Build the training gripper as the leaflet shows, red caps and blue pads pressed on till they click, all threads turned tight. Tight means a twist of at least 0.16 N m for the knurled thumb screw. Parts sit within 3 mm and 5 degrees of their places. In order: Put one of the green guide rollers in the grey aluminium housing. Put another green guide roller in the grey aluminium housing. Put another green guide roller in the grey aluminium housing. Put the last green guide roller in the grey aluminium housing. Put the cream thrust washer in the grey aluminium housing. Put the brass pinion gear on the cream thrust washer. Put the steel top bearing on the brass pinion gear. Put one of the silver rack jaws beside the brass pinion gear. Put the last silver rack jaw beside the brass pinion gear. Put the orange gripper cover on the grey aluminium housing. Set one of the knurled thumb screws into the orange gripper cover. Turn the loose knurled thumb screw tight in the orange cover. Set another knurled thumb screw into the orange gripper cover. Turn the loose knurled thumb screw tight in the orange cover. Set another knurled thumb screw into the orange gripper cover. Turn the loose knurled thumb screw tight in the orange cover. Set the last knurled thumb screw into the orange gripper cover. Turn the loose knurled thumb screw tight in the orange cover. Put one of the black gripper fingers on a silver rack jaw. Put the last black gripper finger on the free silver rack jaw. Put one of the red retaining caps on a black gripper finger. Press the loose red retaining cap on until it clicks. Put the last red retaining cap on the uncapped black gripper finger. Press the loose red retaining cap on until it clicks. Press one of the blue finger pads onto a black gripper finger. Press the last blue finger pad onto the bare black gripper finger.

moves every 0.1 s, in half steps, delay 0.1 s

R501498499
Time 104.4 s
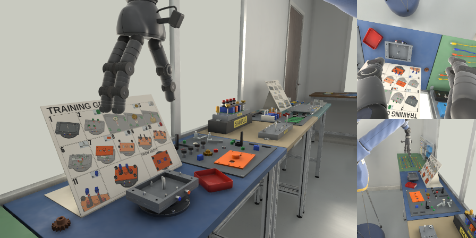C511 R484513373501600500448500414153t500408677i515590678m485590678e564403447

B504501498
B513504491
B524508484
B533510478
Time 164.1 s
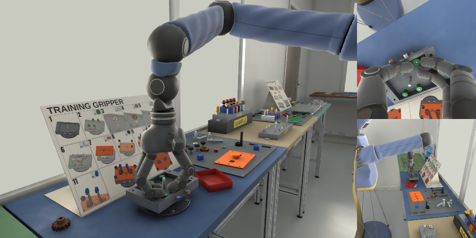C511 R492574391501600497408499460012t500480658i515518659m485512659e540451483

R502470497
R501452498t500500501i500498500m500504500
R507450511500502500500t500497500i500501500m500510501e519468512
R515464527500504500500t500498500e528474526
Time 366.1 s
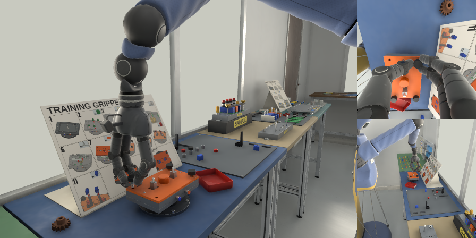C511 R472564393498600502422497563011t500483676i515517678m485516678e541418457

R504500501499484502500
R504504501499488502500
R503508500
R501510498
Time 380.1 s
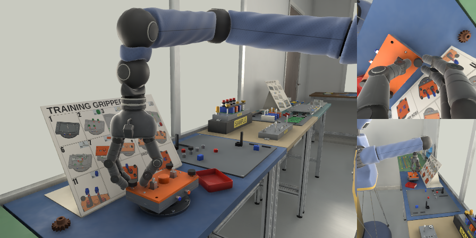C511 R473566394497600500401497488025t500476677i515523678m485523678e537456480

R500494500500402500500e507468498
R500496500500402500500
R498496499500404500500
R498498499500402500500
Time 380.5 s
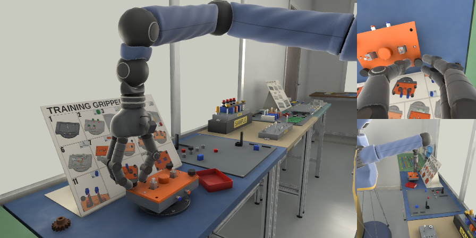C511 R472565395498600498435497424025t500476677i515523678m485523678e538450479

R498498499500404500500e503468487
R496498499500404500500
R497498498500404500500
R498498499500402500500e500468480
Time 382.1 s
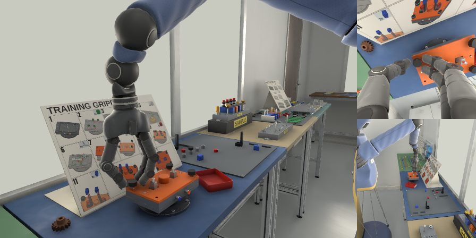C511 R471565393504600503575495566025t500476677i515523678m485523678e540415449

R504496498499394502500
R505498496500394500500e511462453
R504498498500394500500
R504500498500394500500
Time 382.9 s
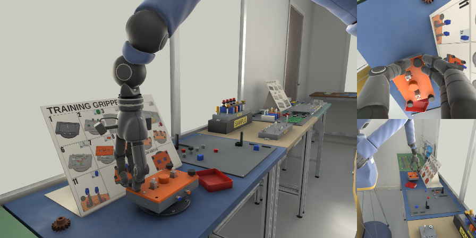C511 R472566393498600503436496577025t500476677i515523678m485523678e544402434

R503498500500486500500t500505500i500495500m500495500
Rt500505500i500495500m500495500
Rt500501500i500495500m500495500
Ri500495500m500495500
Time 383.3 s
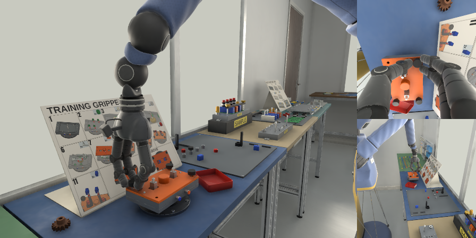C511 R472566393497600503427496568014t500481677i515518678m485517678e544402434

Ri500500499m500495500
Rt500506498i500497499m500498499
Rt500512495i500493497m500495497
Rt500516494i500489496m500492496
R501498498500510500500t500512496i500491497m500493497
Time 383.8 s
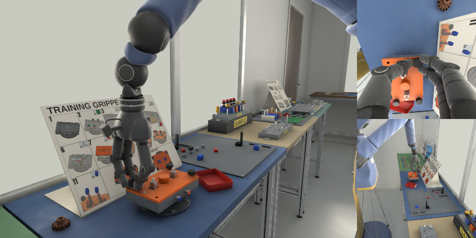C511 R472566394497600503427496568012t500482677i515516678m485515678e544402434

R500496497500548500500
R498496496500586500500
R497498498500604500500i500490496
R497498500500608500500t500512495i500489496m500491497
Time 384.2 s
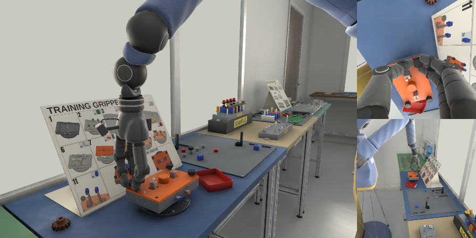C511 R472566393499600503463496593011t500482677i515516678m485515678e542407441

R497498500500608500500t500514494i500488496m500490496e484544543
R497498500500608500500t500515494
R497496500500608500500
R497498500500606500500
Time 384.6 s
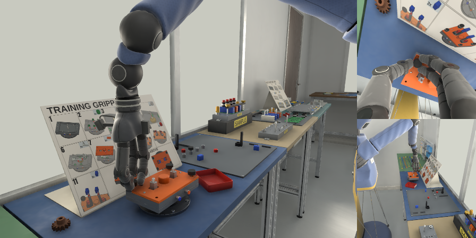C511 R472566393502600503542497591010t500482677i515515678m485514678e539417451

R499498502501606498500e489546537
R498498503501606498500
R499498504502606501500
R500498503502602501500
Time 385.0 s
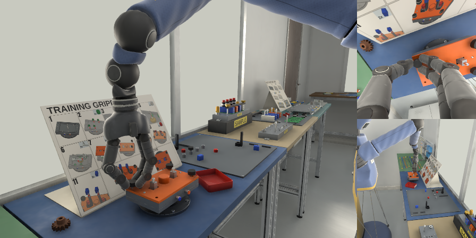C511 R471566393504600501594496533010t500482677i515516678m485514678e538427461

R502498504500600500500e495544536
R502498504500602500500
R502498504500602500500
R505496504500600500500e499546534
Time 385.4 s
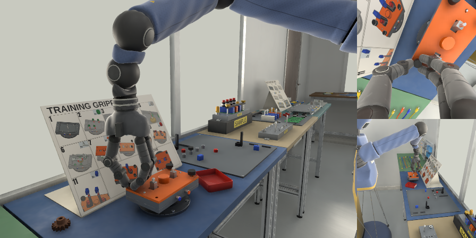C511 R471566394503600499591497459010t500483677i515516678m485514678e537436469

R505498504500598500500
R506498502500600500500e501540528
R506498502500598500500
R504498501501596498500
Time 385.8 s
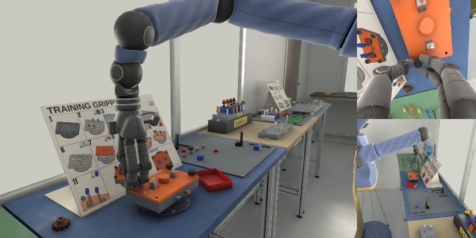C511 R471566395501600497539497408010t500483677i515516679m485515678e538445476

R506498499500598500500e498538519
R506498499500596500500
R506498499500596500500
R505498496500596500500i500487495m500489496e497532510
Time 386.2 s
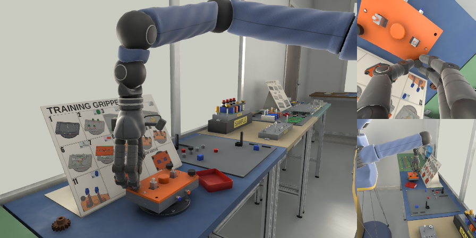C511 R472566395499600497468497405010t500483677i515516679m485515678e538453480

R505498496500598500500
R504498495500596500500
R504498495500596500500e494528501
R501498496501592498500
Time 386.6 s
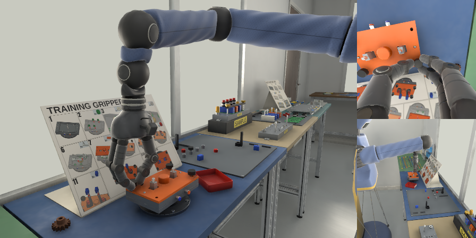C511 R473567394497600498413496451010t500483677i515516679m485515678e537459481

R501498496501590498500e493510492
R501498496500574500500e497480488
R500498497502540501500
hold
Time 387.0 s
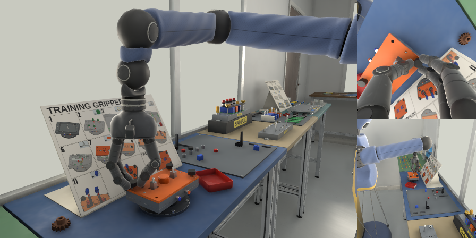C511 R473566394497600500400497508010t500483677i515516678m485514678e536457479

R500496500500500500500
Rt500512494i500488495m500491496
Rt500508497i500493497m500495498
Rt500501500i500499500m500499500
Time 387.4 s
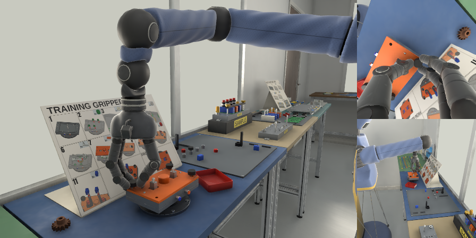C511 R473567394497600500400497509010t500482677i515516678m485514678e536457479

R501496498t500499500i500501500m500502500
Rt500498500i500503500m500503500
R501498498t500497500i500504500m500504500
Rt500495500i500506500m500507500
Rt500495499i500506499
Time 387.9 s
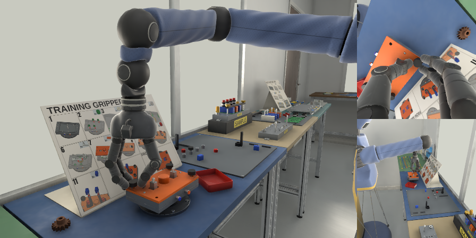C511 R473566394497600501400497509019t500478677i515520679m485519678e536457479

Rt500497499i500503499
hold
hold
R500498497500484500500
R501494498500448500500e506482502
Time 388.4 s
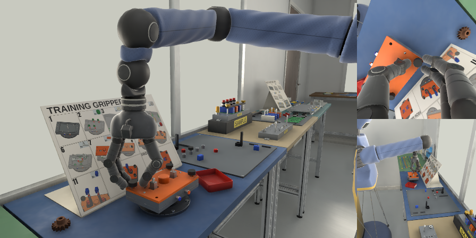C511 R473566394497600501400497507025t500476676i515524678m485523678e536457479

R500492500500416500500
R500492500500404500500
R500496500500404500500e505472496
R500498500500402500500
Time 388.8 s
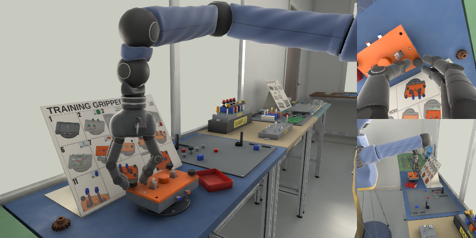C511 R472565394497600498414497449025t500476676i515524678m485523678e538450479

R498496499500402500500
R498498499500402500500e503470487
R498498499500404500500
R498496499500404500500
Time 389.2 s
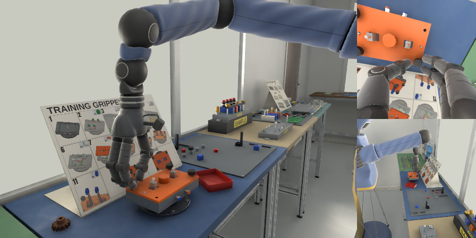C511 R472566395499600497470497405025t500475676i515523678m485523678e538443476

R497498498500404500500e500466477
R497498498502402501500
R498498496502402501500
R498498496500402500500e499464466
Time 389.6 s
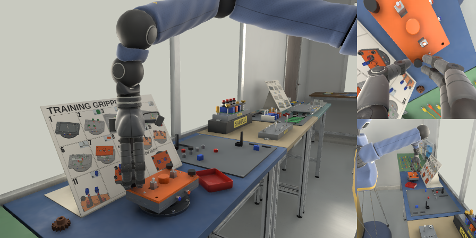C511 R472566395502600498541497409025t500475676i515524678m485523678e538435470

R498498496500400500500
R498496496500400500500
R500496497500398500500e500458457
R501498496500398500500
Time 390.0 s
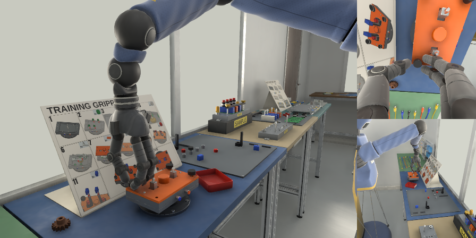C511 R471565394504600499592496461025t500475676i515523678m485523678e539426462

R502498494500396500500
R502498494500394500500e505458451
R502498494500394500500
R504496495500394500500
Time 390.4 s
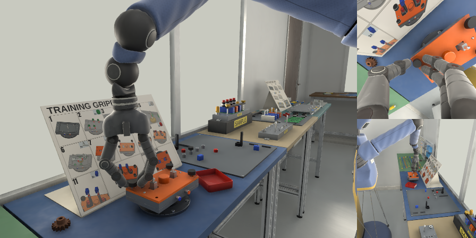C511 R471566394504600502592496538025t500475676i515523678m485523678e540416450

R502496497499394502500e508460453
R502498497499394502500
R505498496500394500500
R505498496500394500500
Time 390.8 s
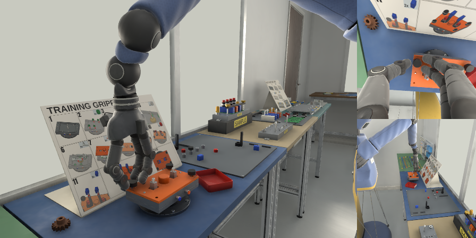C511 R471566393502600504537496593025t500475676i515523678m485523678e542407439

R506498499500402500500e511470456
R504498501500410500500e507488485
R503500500500414500500
R503502502500416500500e500498500
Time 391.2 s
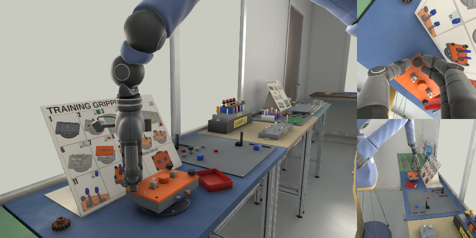C511 R472566393499600504466496594025t500475676i515523678m485523678e544402433

R503502500500418500500t500503500i500497500m500497500e497504513
R503500500500446500500t500504500i500496500m500495500
R503500500500480500500t500504500
Rt500504500i500496500m500495500
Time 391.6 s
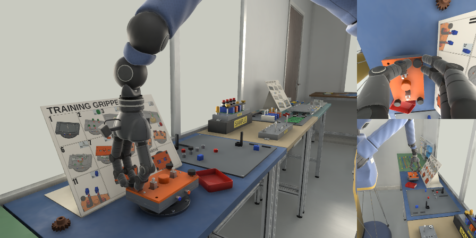C511 R472566394498600503427496568020t500478676i515521678m485520678e544402434

Rt500504500i500496500m500495500
Rt500501500i500496500m500495500
Rt500499500i500496500m500495500
Rt500502499i500499499m500498499
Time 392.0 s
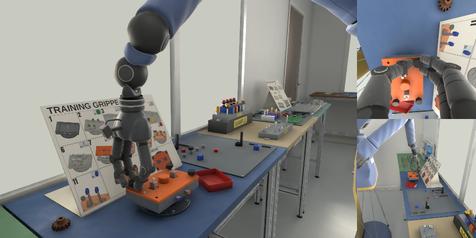C511 R472566394498600503427496568014t500479677i515517678m485515679e544402434

Rt500508497i500496498m500495498
Rt500514495i500493497m500492496
R502498497500506500500t500516494i500490497m500490496
R500498497500540500500m500490496
R498498499500582500500t500513495i500490497m500489496
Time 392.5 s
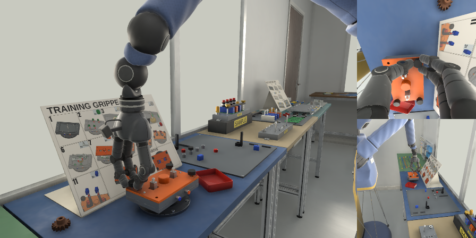C511 R472567393498600503436496576011t500483676i515516677m485515678e543403436

R497498498499602502500
R497498498500608500500
R498498499500606500500
R497498500500606500500e487542540
